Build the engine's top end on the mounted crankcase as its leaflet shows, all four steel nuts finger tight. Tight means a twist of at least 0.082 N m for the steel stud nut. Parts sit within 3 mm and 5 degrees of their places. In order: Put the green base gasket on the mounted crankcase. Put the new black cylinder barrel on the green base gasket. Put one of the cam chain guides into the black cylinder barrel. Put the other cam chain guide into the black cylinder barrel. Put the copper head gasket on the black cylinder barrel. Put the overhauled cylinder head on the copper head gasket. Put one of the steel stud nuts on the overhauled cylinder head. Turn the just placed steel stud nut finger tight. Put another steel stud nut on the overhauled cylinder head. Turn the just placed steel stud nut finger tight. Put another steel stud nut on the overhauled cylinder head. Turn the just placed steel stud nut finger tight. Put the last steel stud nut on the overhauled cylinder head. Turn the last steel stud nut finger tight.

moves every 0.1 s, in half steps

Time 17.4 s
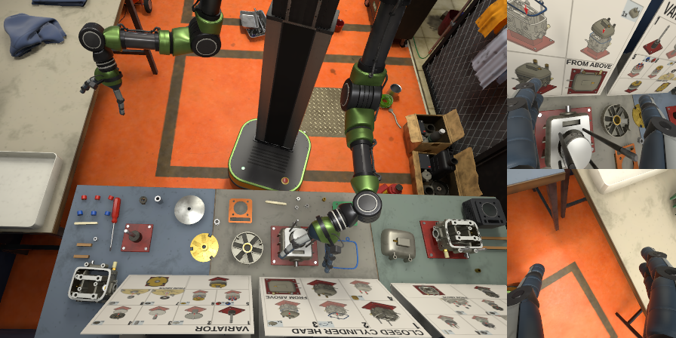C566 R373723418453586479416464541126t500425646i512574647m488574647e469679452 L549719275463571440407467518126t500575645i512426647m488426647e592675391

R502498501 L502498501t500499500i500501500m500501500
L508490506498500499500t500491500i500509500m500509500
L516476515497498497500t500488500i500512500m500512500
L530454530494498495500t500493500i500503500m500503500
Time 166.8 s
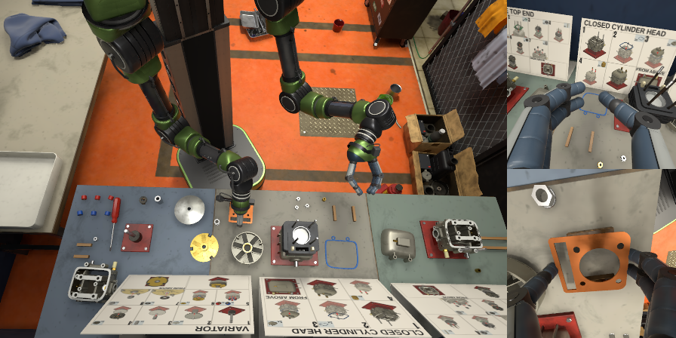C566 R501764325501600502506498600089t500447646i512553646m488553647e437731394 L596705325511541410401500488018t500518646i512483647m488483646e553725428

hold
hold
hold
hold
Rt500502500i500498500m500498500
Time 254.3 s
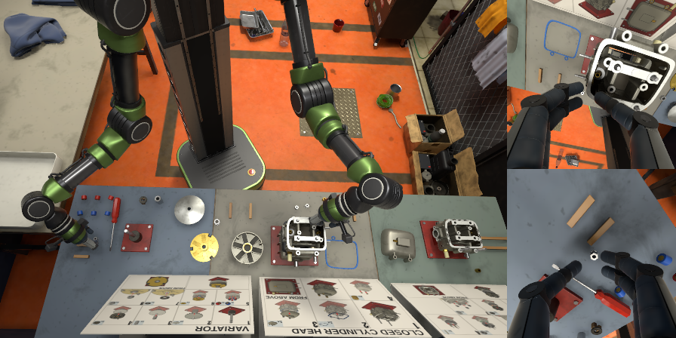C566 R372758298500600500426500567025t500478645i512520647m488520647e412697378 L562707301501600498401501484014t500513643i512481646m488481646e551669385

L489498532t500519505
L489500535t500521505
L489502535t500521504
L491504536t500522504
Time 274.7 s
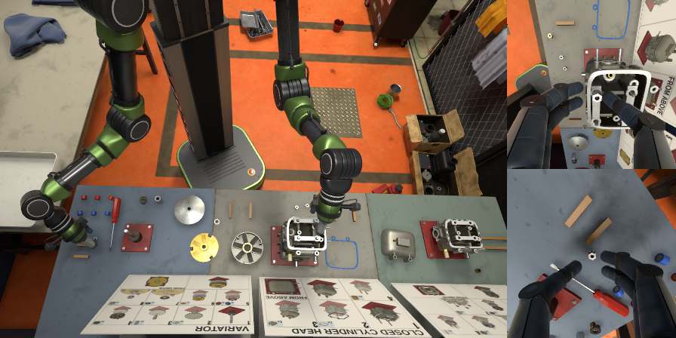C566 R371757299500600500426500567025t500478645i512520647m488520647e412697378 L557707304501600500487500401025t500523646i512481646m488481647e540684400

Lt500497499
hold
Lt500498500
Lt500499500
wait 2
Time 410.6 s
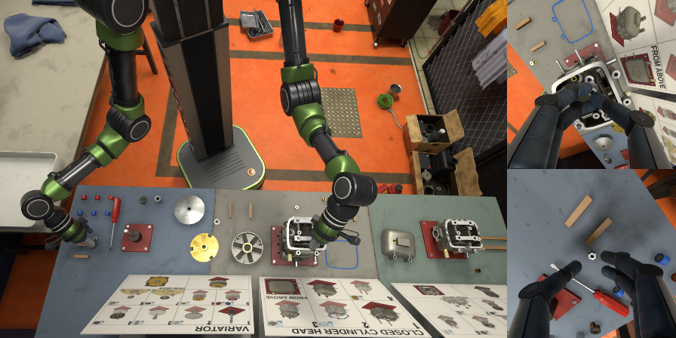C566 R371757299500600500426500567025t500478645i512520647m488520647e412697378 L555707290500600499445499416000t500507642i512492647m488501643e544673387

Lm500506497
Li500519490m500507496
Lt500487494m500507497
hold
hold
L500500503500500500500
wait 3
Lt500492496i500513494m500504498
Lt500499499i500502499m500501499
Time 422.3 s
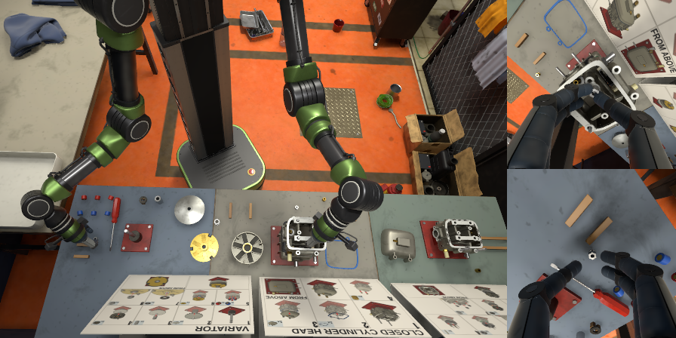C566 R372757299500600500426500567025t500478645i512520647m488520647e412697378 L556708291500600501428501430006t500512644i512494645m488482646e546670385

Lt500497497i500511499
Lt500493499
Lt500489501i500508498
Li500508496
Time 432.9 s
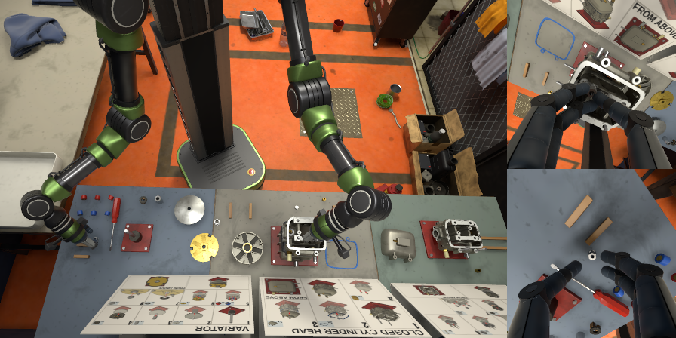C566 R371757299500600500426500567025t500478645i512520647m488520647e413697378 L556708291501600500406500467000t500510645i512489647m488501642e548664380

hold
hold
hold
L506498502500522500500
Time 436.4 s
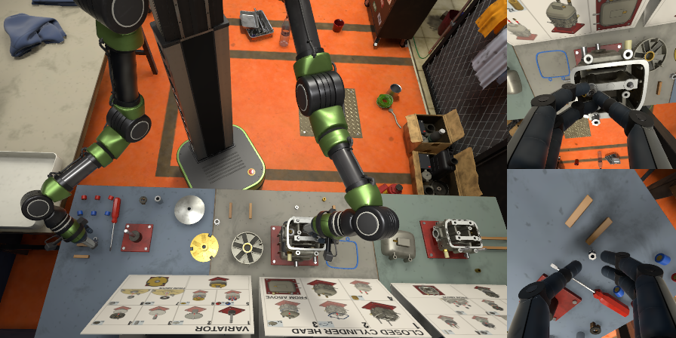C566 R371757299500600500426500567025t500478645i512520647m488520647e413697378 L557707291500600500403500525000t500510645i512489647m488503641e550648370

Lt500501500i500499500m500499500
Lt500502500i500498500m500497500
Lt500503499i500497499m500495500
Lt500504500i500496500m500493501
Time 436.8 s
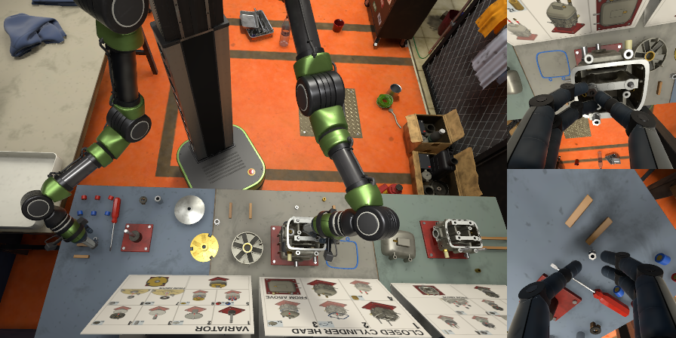C566 R371757299500600500426500567025t500478645i512520647m488520647e413697378 L557707291500600500403500525002t500513645i512487647m488501641e550648370

Lt500508500i500494500m500486503
L499498504m500485504
Lt500503500m500488503
Lm500492502
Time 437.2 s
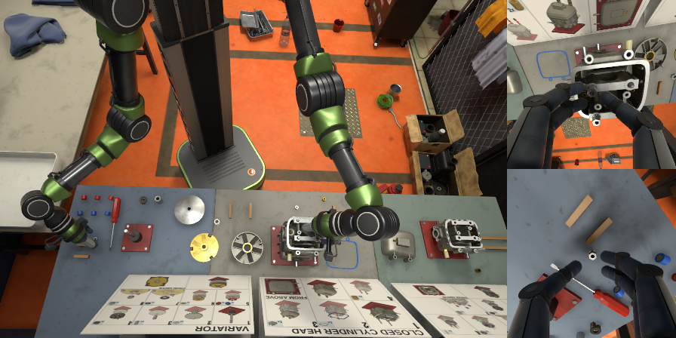C566 R371757299500600500426500567025t500478645i512520647m488520647e413697378 L557708291500600500403500525019t500520645i512482647m488486645e550648370

hold
Lm500497501
hold
hold
L500500503500464500500
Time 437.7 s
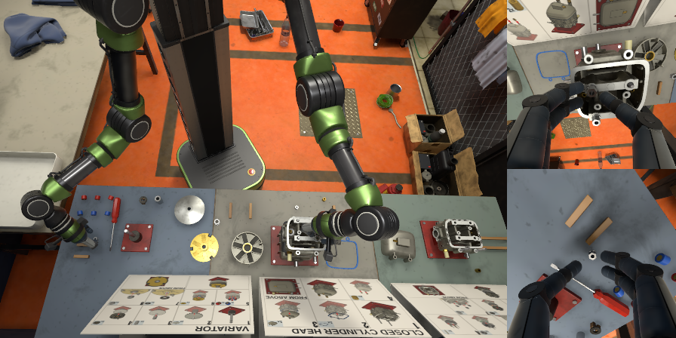C566 R371757299500600500426500567025t500478645i512520647m488520647e412697378 L557708291500600500403500525021t500520645i512481647m488482646e550648370

L499500504498426499500
L498500506498400499500
L495498506497392500500
L495498503499390502500
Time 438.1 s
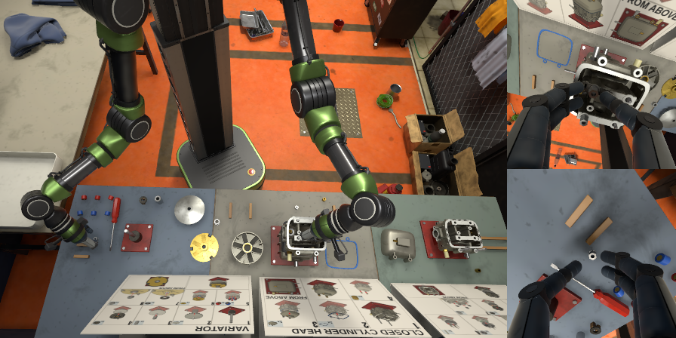C566 R371757299500600500426500567025t500478645i512520647m488520647e412697378 L557708291502600500403502475021t500520645i512481647m488482646e549661378

L493498502499390502500
L494498501499390502500
L494498501497396500500
L497498500497426500500
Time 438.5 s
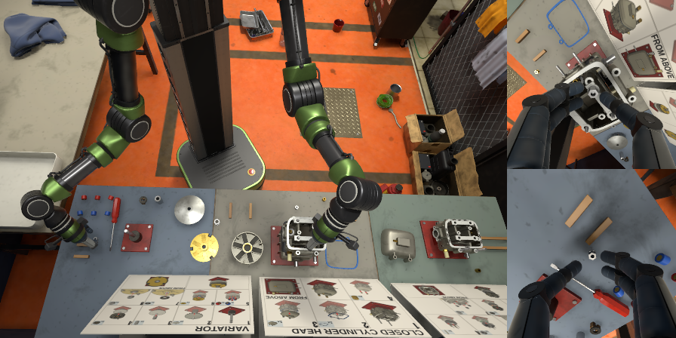C566 R371757299500600500426500567025t500478645i512520647m488520647e412697378 L556708291501600501439501421021t500520645i512481647m488482646e545671386

hold
hold
L500500503
hold
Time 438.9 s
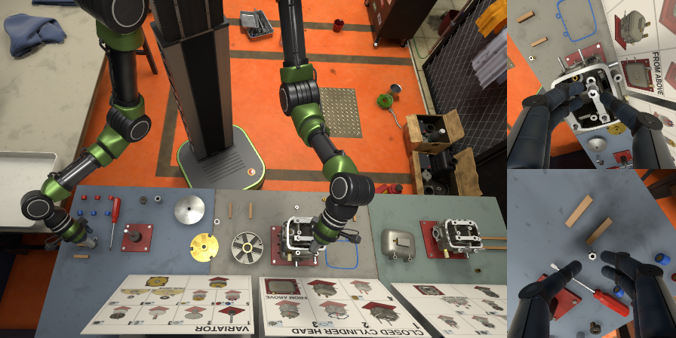C566 R371757299500600500426500567025t500478645i512520647m488520647e412697378 L555708290501600500453500412021t500520645i512481647m488482646e543673387

hold
L499498504t500496500i500506499m500504500
L499498504499498502500
Lt500496500i500506500m500504500
Lt500496500i500505500m500504500
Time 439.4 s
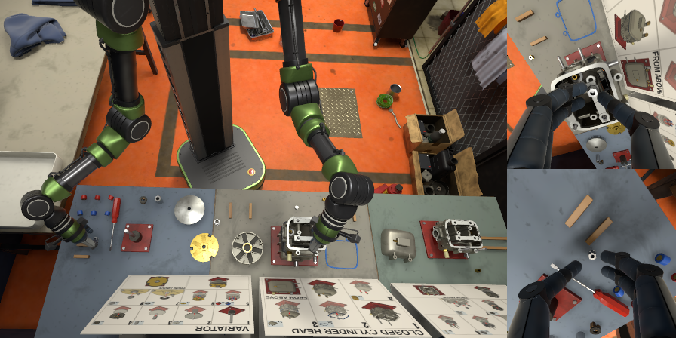C566 R371757299500600500426500567025t500478645i512520647m488520647e412697378 L555708290500600500453500412014t500516645i512486646m488485646e543674388

L500498503500500500500t500496500i500504500m500504500
Lt500496500i500505500m500504500
Lt500501500i500501500m500504500
L500498503500504500500t500501500m500505500
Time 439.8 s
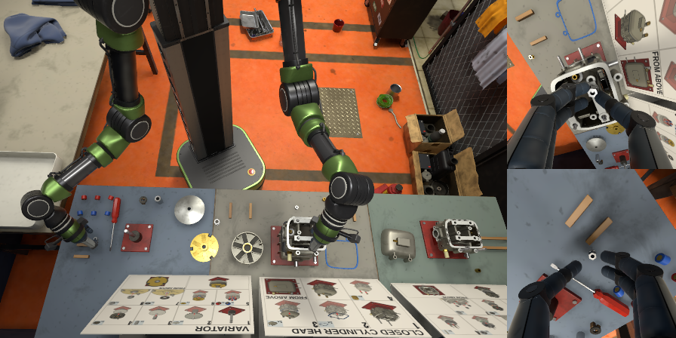C566 R371757299500600500426500567025t500478645i512520647m488520647e412697378 L555708290500600500453500412007t500513646i512489647m488489646e543674388

L502498504500520500500i500500499
L502498504500538500500m500505500
L505498504500552500500t500496499i500504499m500502499
L503500505500554500500t500491496i500508497m500504497
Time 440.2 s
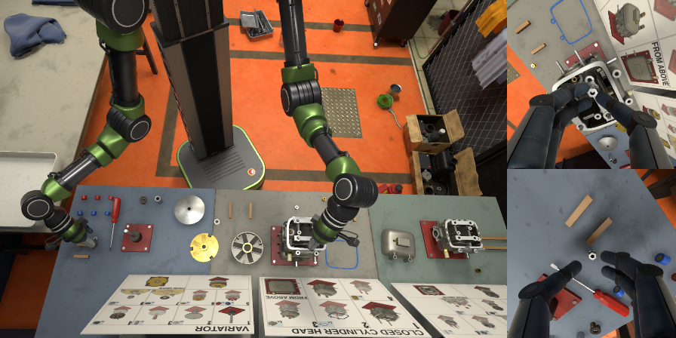C566 R371757299500600500426500567025t500478645i512520647m488520647e412697378 L555708291501600500438500422005t500514645i512488647m488494646e545672386

L502498504500538500500t500490496i500509497m500504497
L502498504m500504498
Li500510496
Lt500491497i500511496m500503500
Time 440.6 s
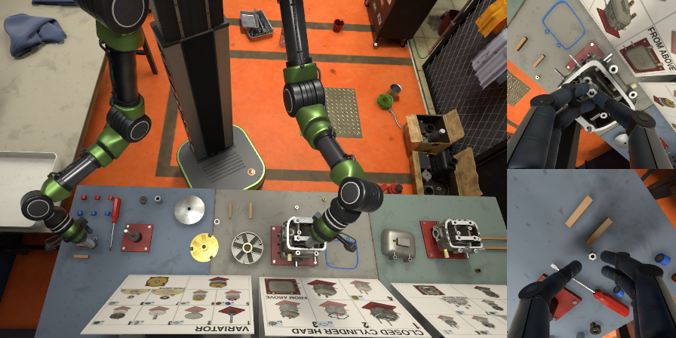C566 R371757299500600500426500567025t500478645i512520647m488520647e412697378 L555708291501600500426501433000t500511644i512489647m488499643e546670385

Lt500489495i500513495m500503499
Lt500487494i500514494m500504498
Lt500484492i500517493m500506497
Lt500483491i500518491m500507496
hold
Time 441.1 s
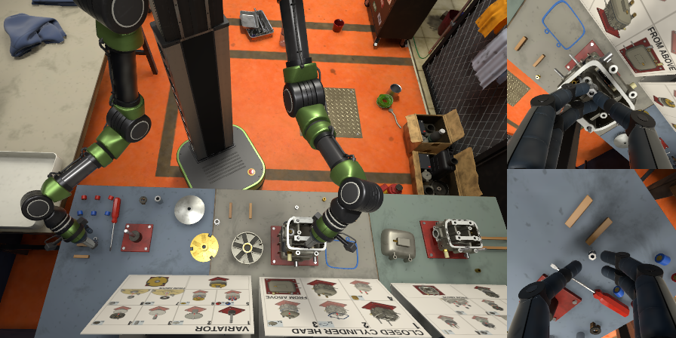C566 R371757299500600500426500567025t500478645i512520647m488520647e412697378 L555708291501600500426500433000t500510644i512489647m488503642e546670384

Li500519491
L502498504499506502500t500483492
L502498504499516502500
L503498505500518500500
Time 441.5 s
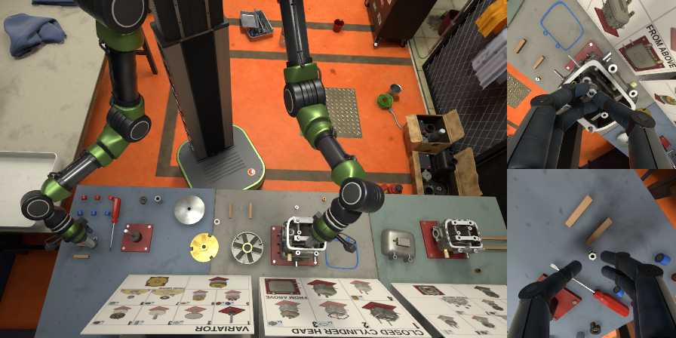C566 R371757299500600500426500567025t500478645i512520647m488520647e413697378 L555708291500600500423500437000t500510644i512489646m488503642e546669384

hold
L502498504500506500500
hold
hold
hold
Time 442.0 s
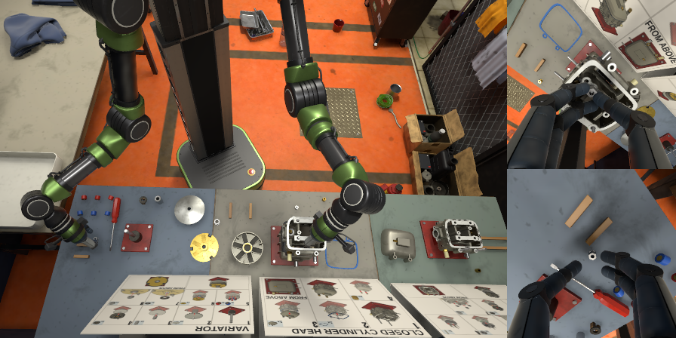C566 R371757299500600500426500567025t500478645i512520647m488520647e413697378 L555708291500600500420500440000t500511644i512489646m488503642e546669384

Lt500480490i500521490m500507497
L503498503500502500500t500480489i500522489m500507496
L503498503500512500500
L505498504500522500500
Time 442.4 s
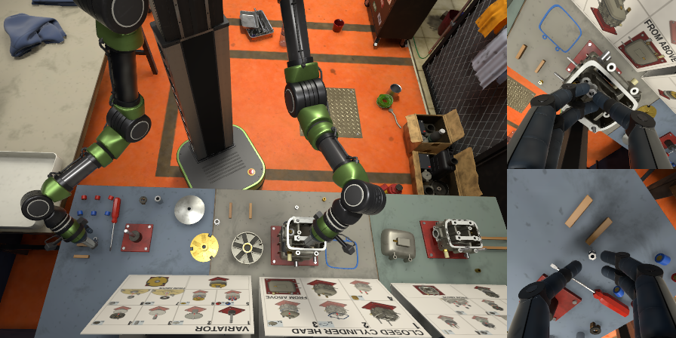C566 R371757299500600500426500567025t500478645i512520647m488520647e413697378 L555708291501600500418500443000t500510644i512489646m488504641e547668383

L503496505500520500500
hold
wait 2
Lt500485493i500517492m500505497
Lt500495498i500506498m500502499
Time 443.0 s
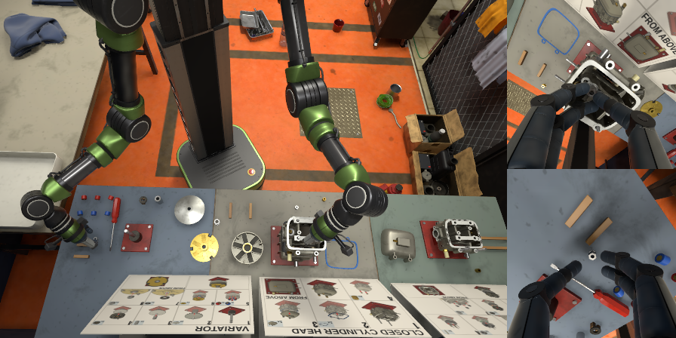C566 R371757299500600500426500567025t500478645i512520647m488520647e413697378 L555708291501600500414501448000t500511644i512489647m488504641e547667382

Lt500501500i500499500m500499500
Lt500502500i500498500m500498500
Lt500502500i500497500m500496500
Lt500503499i500496499m500495500
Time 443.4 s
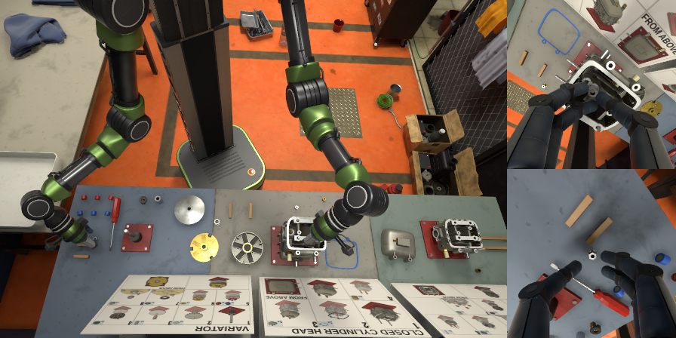C566 R371757299500600500426500567025t500478645i512520647m488520647e413697378 L556708291501600500414500448003t500514645i512487647m488501641e547667382

Lt500510500i500492500m500483503
Lt500511500m500482504
Lt500506501m500484504
Lt500500501m500490503
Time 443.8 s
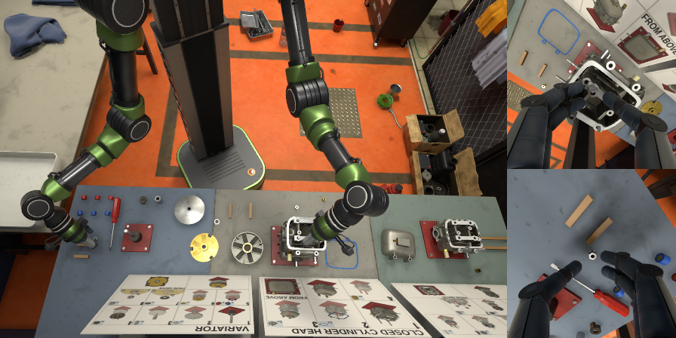C566 R371757299500600500426500567025t500478645i512520647m488520647e413697378 L556708291501600500414500448025t500524645i512480647m488483645e547667382

Li500499500
hold
hold
Lm500499500
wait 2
R500494503 L500496503
R500482503e498484499 L500482503e503480497
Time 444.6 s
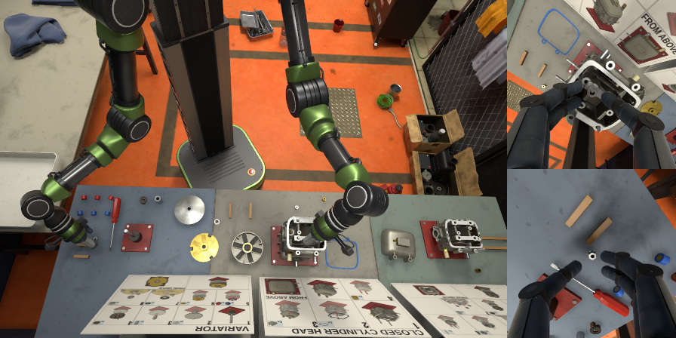C566 R371757299500600500426500567025t500478645i512520647m488520647e412697378 L556707291501600500414500448025t500522645i512479647m488479647e547667382

R500464503e500466497 L500464503e503462497
R500446503e500452497 L500446503e503446497
R500434503e500448497 L502436504e501442496
R502438504e500448497 L502440504e503442497
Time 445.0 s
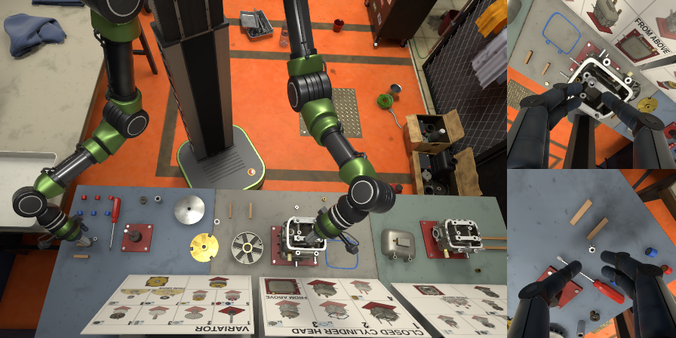C566 R371748299500600500426500568025t500478645i512520647m488520647e412690378 L556698291501600500414500448025t500522645i512479647m488479647e547660382

R502442501e500448497 L502442504e503442497
R502446501e500448497 L500446503e503444497
R502450501e500448497 L500450503e501446498
R500460503e500448497 L500462503e501448498
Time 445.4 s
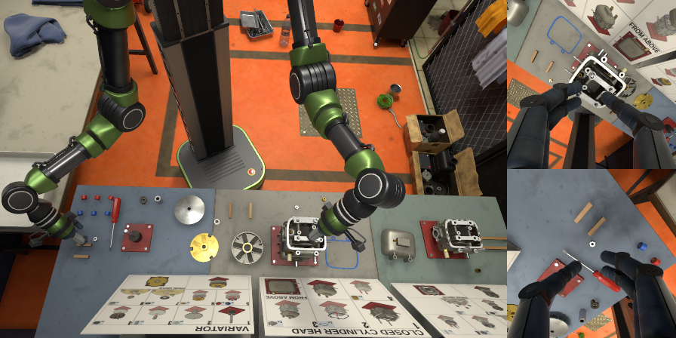C566 R371739299500600500426500567025t500478645i512520647m488520647e413681378 L556689291501600500414500448025t500522645i512479647m488479647e547651382

hold
hold
hold
L500496503
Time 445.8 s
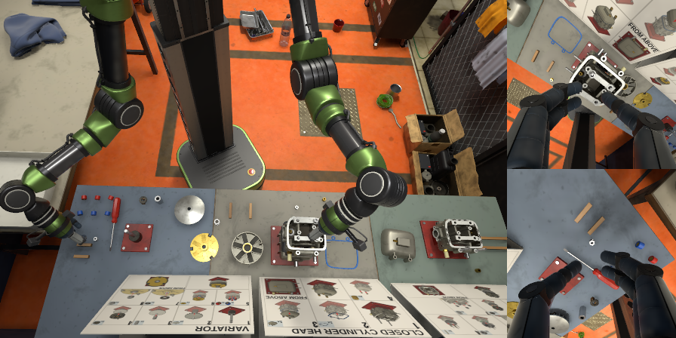C566 R371738299500600500426500567025t500478645i512520647m488520647e412677378 L556688291501600500414500448025t500522645i512479647m488479647e547647382

hold
hold
L502498507
L501500521497498500500
L501504540494494501500
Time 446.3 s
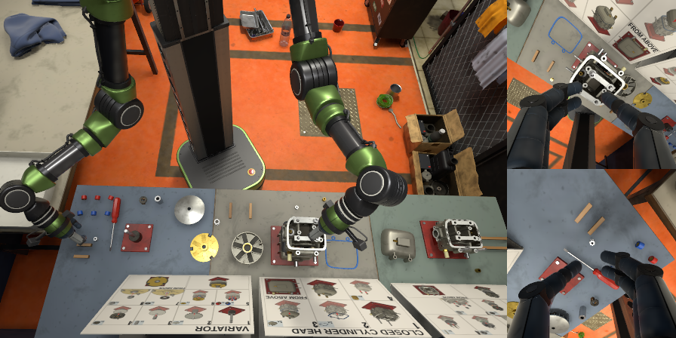C566 R371737299500600500426500567025t500478645i512520647m488520647e412677378 L556688292501600500414500448025t500522645i512479647m488479647e547648383

L501512568490488500500
L501518594486484499500
L502528618483480499500
L500536629480476499500
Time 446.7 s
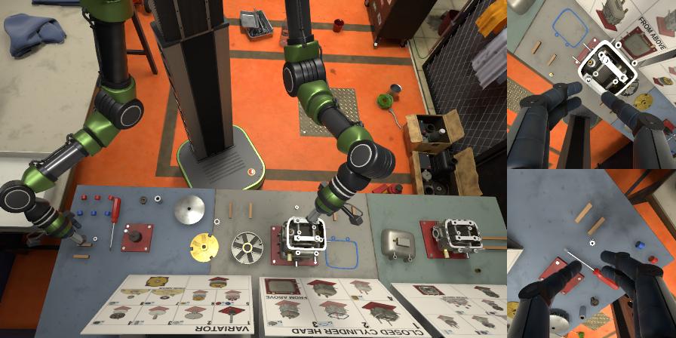C566 R371737299500600500426500567025t500478645i512520647m488520647e412677378 L556690302501600493418497443025t500522645i512479647m488479647e544663399

L499558624483474499500
L501582607487474500500
L502608579493476502500
L503626557497478503500
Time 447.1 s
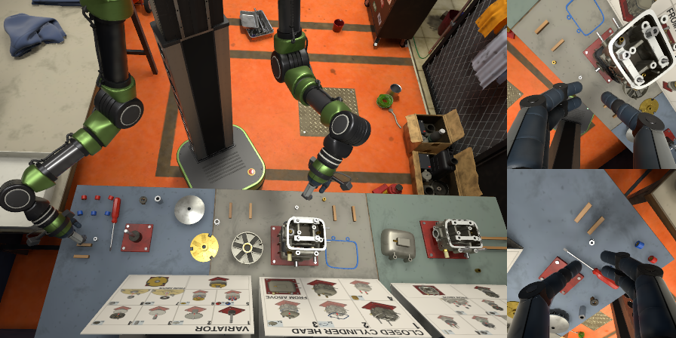C566 R371737299500600500426500567025t500478645i512520647m488520647e412677378 L555704324504599483429491430025t500522645i512479647m488479647e538676423

L504634539499478504500
L505636532500480503500
L503634525505482504500
L499630517510486503500
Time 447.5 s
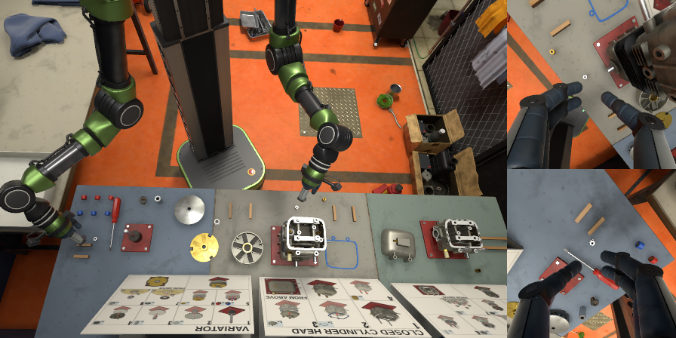C566 R371737299500600500426500567025t500478645i512520647m488520647e412677378 L556727329503599485438490422025t500522645i512479647m488479647e535679432

L495628506516488506500
L493622496519492505500
L494612492519494505500
L495598493516496503500
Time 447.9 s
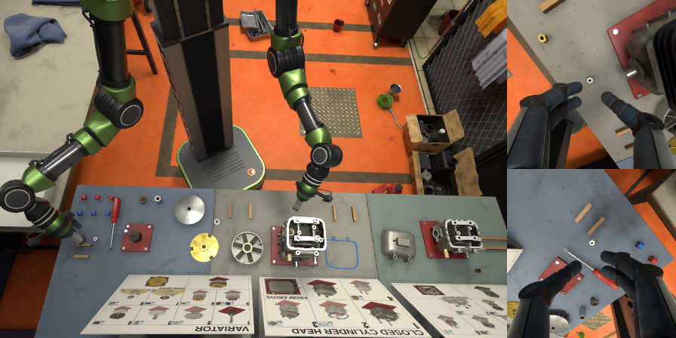C566 R371737299500600500426500567025t500478645i512520647m488520647e412677378 L555747330501600494443496418025t500522645i512479647m488479647e536677426

L497576497
L499552502
L499528504
hold
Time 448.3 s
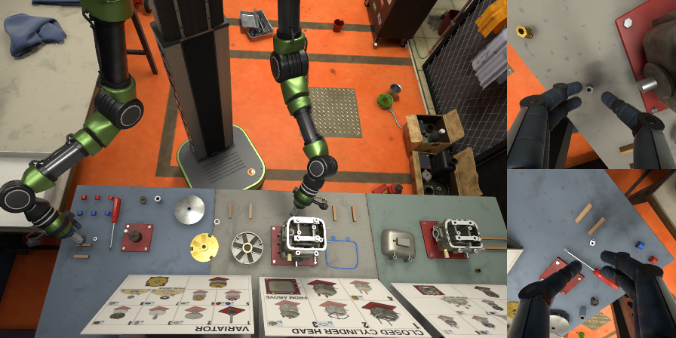C566 R371737299500600500426500567025t500478645i512520647m488520647e412677378 L554760329500600500444500417025t500522645i512479647m488479647e538675420

L500502503
hold
hold
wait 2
L500500503
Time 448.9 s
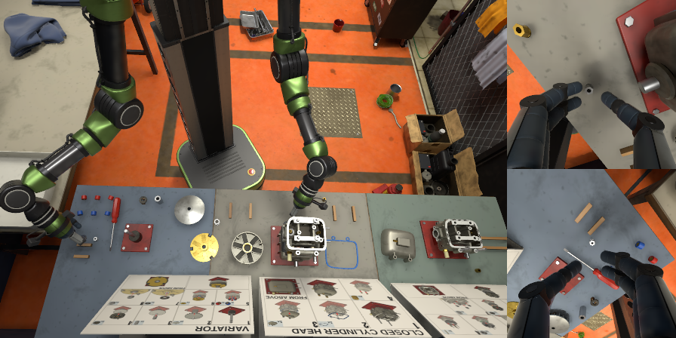C566 R371737299500600500426500567025t500478645i512520647m488520647e412677378 L554761329500600500444500417025t500522645i512479647m488479647e538675420

L500506503500504500500
L500510503502506501500
L500512503502506501500
L500510500500504500500
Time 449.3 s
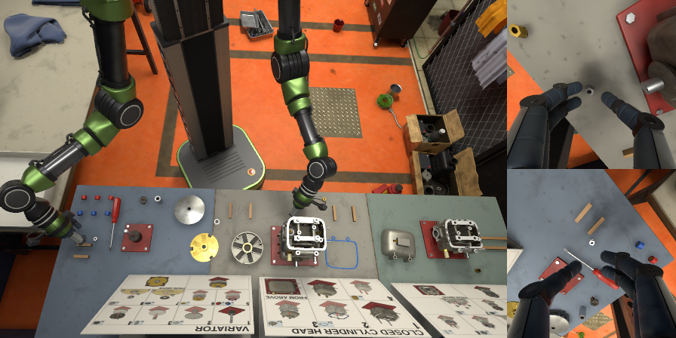C566 R371737299500600500426500567025t500478645i512520647m488520647e412677378 L554762329500600500442500419025t500522645i512479647m488479647e539674419

L499512502
L500512503500502500500
L500512503
L500512503
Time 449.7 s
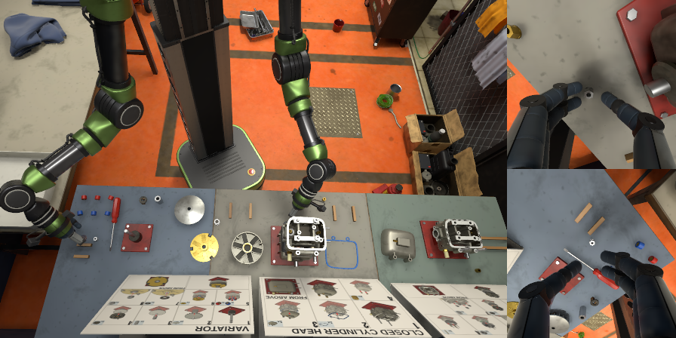C566 R371737299500600500426500567025t500478645i512520647m488520647e412677378 L554765329500600500441500419025t500522645i512479647m488479647e539674418

L500512503
L500512503
L502510501
L500498503
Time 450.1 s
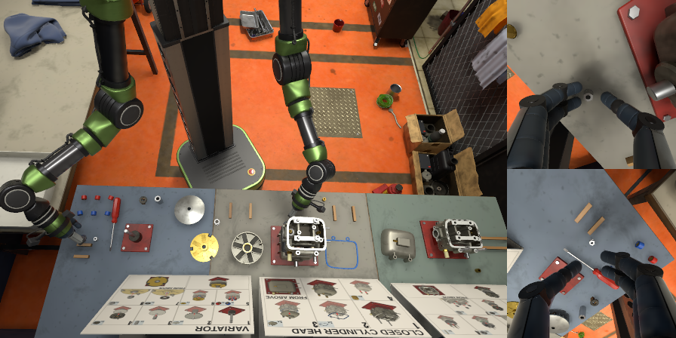C566 R371737299500600500426500567025t500478645i512520647m488520647e412677378 L554766329500600500441500419025t500521645i512479646m488479647e539673416

hold
hold
hold
hold
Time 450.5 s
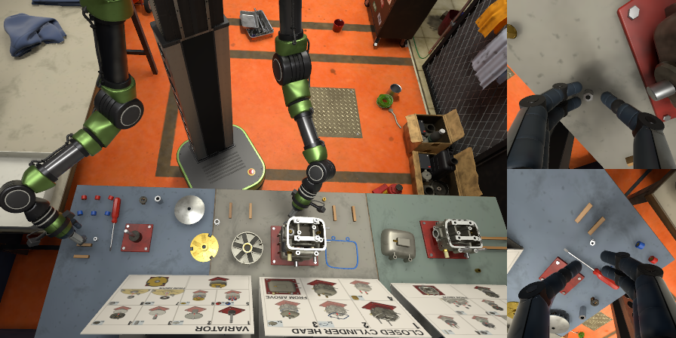C566 R371737298500600500426500567025t500478645i512520647m488520647e412677378 L554766329500600501441500419025t500521645i512479647m488479647e539673417

hold
Lt500495500i500505500m500505500
hold
L502500501t500495500i500505500m500505500
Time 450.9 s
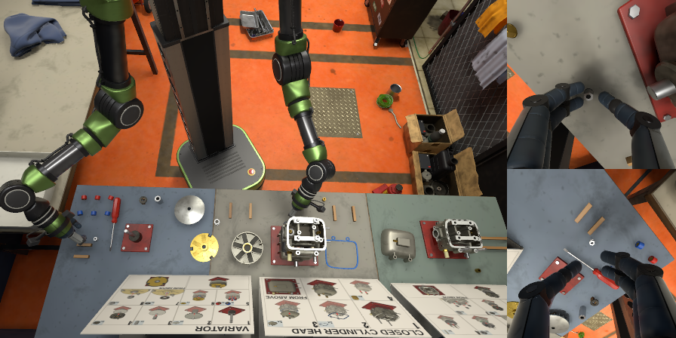C566 R371737299500600500426500567025t500478645i512520647m488520647e412677378 L554766329500600501441500419017t500517645i512483647m488483647e539673417

Lt500495500i500505500m500505500
Lt500495500i500505500m500505500
Lt500495500i500505500m500505500
L502500504t500495500i500505500m500505500
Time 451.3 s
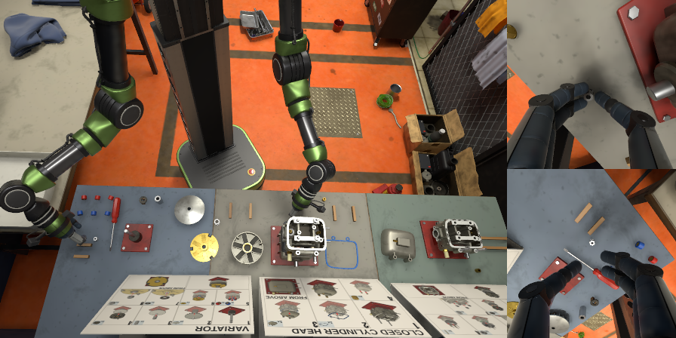C566 R371737299500600500426500567025t500478645i512520647m488520647e412677378 L554766329500600500441500419006t500512645i512488647m488488647e539673417

Lt500495500i500505500m500505500
Lt500495500i500505500m500505500
L500502503t500501500i500501500m500506500
Lt500497499i500503499m500503499
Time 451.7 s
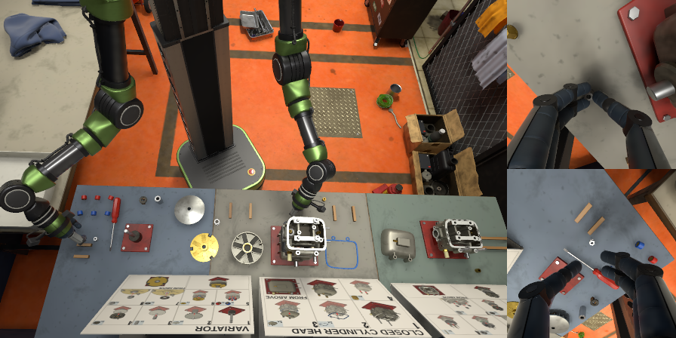C566 R371737299500600500426500567025t500478645i512520647m488520647e412677378 L554766329500600500441500419002t500510646i512491647m488492648e539673417

Lt500494497i500505498m500504498
L500502503t500491496i500506497m500504497
L500500503m500505497
L500500503t500492497i500506498m500506498
